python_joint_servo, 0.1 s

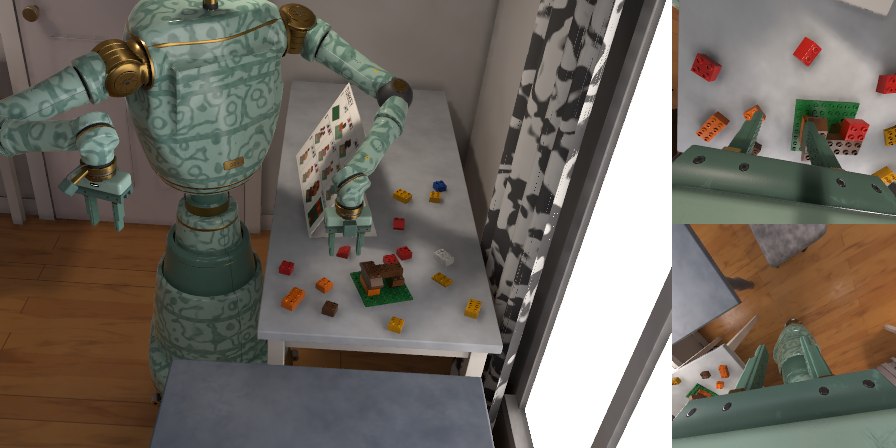R joints -9 77 22 133 133 -131 -41, 303 -399 310, 0 0 -100, -81 -59 0, 45. L joints 74 31 -100 92 94 -85 61, 446 143 95, 0 1 -100, 51 86 1, 57. Torso joints 376. Base. Camera 1537 -829 1265, -61 52 -60, 61 79 7
right.servo_j([-0.163, 1.342, 0.389, 2.313, 2.325, -2.286, -0.710])
right.gripper.move(0.045)
left.servo_j([1.287, 0.535, -1.742, 1.608, 1.641, -1.478, 1.061])
left.gripper.move(0.057)
torso.move(0.376)
base.move(0.000, 0.000, 0.000)

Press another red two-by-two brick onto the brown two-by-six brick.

right.servo_j([-0.163, 1.341, 0.390, 2.314, 2.325, -2.287, -0.710])
left.servo_j([1.262, 0.480, -1.772, 1.694, 1.588, -1.491, 1.108])
